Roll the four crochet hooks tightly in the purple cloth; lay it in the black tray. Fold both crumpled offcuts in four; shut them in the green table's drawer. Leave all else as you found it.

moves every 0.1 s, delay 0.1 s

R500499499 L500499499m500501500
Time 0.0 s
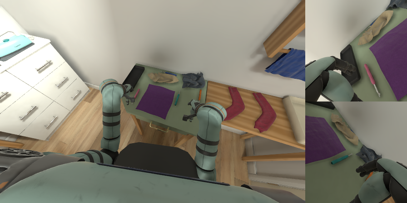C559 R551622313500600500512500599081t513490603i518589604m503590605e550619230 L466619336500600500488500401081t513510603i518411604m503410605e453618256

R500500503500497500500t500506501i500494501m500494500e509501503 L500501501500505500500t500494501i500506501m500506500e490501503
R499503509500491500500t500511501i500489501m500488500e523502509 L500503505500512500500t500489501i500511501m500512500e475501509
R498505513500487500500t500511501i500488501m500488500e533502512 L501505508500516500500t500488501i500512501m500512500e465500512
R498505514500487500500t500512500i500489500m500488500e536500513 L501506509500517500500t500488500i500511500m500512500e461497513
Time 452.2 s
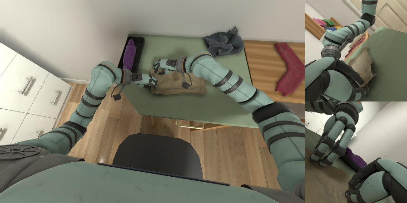C570 R504603329461591517417458536008t513530604i518549605m504550605e598584271 L496603309542591506410542487007t513470604i518450605m503450606e413606258

R499499504
R499499504
R500499505 Lt500505501
R500499505
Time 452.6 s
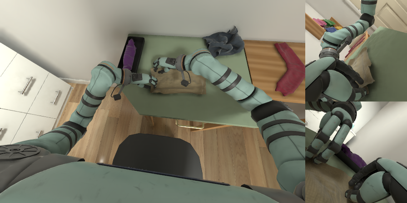C570 R504603331461591517417458536008t513530604i518549605m504550605e597583272 L496603309542591506410542487007t513470604i518450605m503450606e413606258

R499499505t498498501
R499499504 Lt500505501
R500499502
Lt500505501
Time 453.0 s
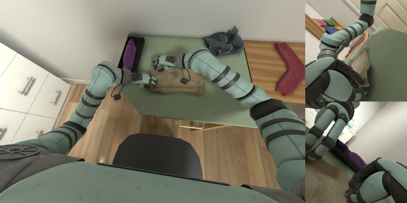C570 R503603334461591517417458536008t513530605i518549605m504550605e596583274 L496603309542591506410542487008t512470604i518450605m503450606e413606258

R500499500 Lt500506501
hold
Rt498497500
R500499500
R500499502 Lt501506502
R500499503
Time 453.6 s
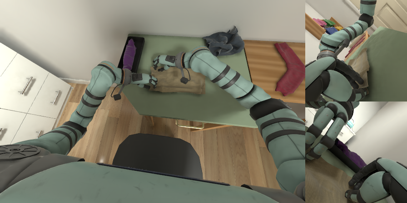C570 R503603334461591517417458536008t513529604i518549605m504550605e596583274 L496603309542591506410542487008t512470604i518450605m503450606e413606258

R500499502
R499499502
R499498502
R500493501 L499494500t501507501
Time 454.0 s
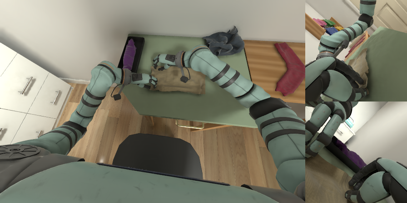C570 R503602336461591517417458536009t513528604i518549605m504550605e595582275 L496603309542591506410542487008t512470605i518450605m503450606e413606258

R501487500 L497487500
R501484499t500501500 L497483499t500501500e498495509
R501484498t501502500 L498483499t500496499
R501490499 L499489499
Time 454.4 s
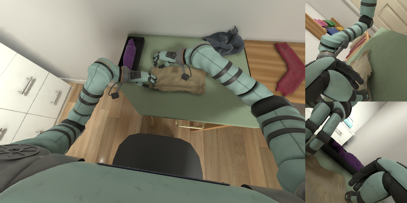C570 R504598336461591517417458536010t511527605i518549605m504550605e596580276 L496599309542591506410542487014t513476605i518450605m503450606e412604260

Lt500496499
R500498499
hold
hold
hold
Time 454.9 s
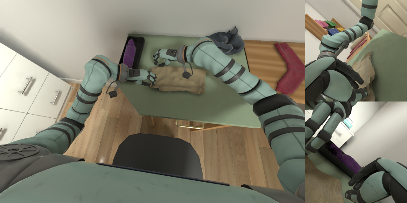C570 R504596336461591517417458536008t512529605i518549605m504550605e596579276 L495596309542591506410542487009t513471604i518450605m503450606e411603262

R511494497499499497500t500494500i500506500m500505500 L511494497499499503500t499506500i500494500m500494500
R523490495497497494500t500493500i500507500m500507500 L521489496499499506500
R528488495497497493500 L525488496499499507500
R527489495497497493500 L525489496499498508500t500502500e520490529
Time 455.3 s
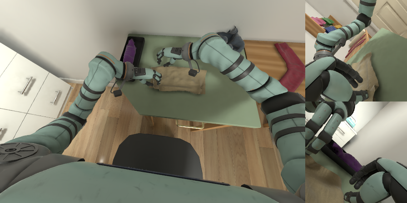C570 R511594335466593514414463535018t512524605i518555605m504555605e600575276 L501594308536593506408537485018t513476604i518445605m503445606e414602268

R526488495497497493500 L525488496499498508500e523489529
R527489495497497493500 L525489496499499507500e523488528
R529494495497496494500 L528493496499499506500e526490524
R531499495498495494500 L531498496499499505500e530494518
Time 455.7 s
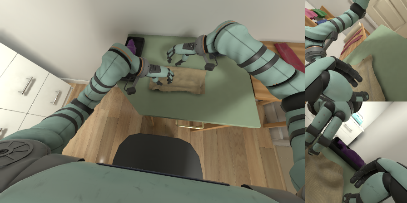C570 R523590333475597509409474532022t512522605i518556605m504557605e607567275 L512590307525597504405526483020t513477604i518444605m503444606e422597280

R533500496499495494500 L533500495499499504500
R533500496499495495500 L533500495500498504500
R532500495498495495500 L533500495500498504500
R532501495498495494500 L532500495499499504500
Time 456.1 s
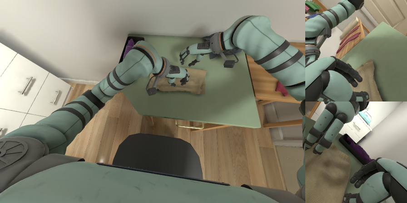C570 R537591331482598505405482525022t512522605i518556605m504557605e613563271 L526591306518598504404518480020t513477604i518444605m503444606e435594288

R532501495498495494500 L532500495499499504500e534494505
R532501495498495494500 L533500495499499504500e533493504
R532501495499495494500 L533500495499499503500e527483511
R529500495499495495500 L530500496500498503500e520477516
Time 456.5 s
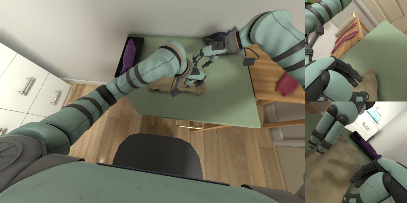C570 R552592330491600502402491518022t512522605i518556605m504557605e618559267 L541592304511599502403511478020t513477604i518444605m503444606e450590291

R517499497499497497500 L517500497e511484511
R505499499 L504499499500500500500e503495504
hold
L498498499
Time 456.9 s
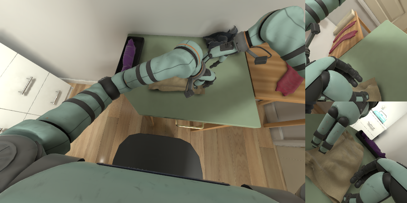C570 R559592329494600500401494515022t512522605i518556605m504557605e620556265 L547592304508600502403508477020t513477604i518444605m503444606e455583296

hold
hold
R498503499500500499500t501499500i500501500 L503503499500503502500t500503500i500497500m500497500
R496508500500499499500 L506508500500506503500e504492504
R496510500 L508510500500507503500e504489506
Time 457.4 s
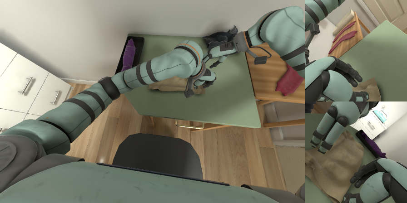C570 R559593329495600500401495515022t512522605i518557605m504557605e620557265 L548593304507600501403507479021t513477604i518444605m503443606e456583296

R496510500500499499500 L508509501499507503500e506489506
R496510500 L507509500499507504500e507491505
R497509500 L507509500500506503500e507491504
R498507499 L504507499500503502500e503493503
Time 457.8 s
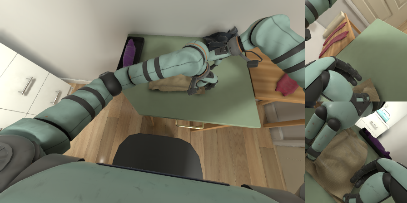C570 R557598329496600500401496513023t513522605i518557605m504557605e619560266 L551598304502600500401502489026t512480604i518441605m503441606e459579299

R498505499 L500506499500501501500e500496502
R498505499 L499505499e498500500
R499505499 L499505499
R500505499 L499505499
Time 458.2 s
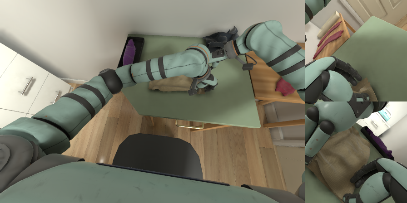C570 R557602329496600500401496513023t513522605i518557605m504557605e618562266 L553602304500600500400500492026t512480604i518441605m503441606e459577300

R500504499 L499504499
R499502499 L499502499
hold
Rt499500500
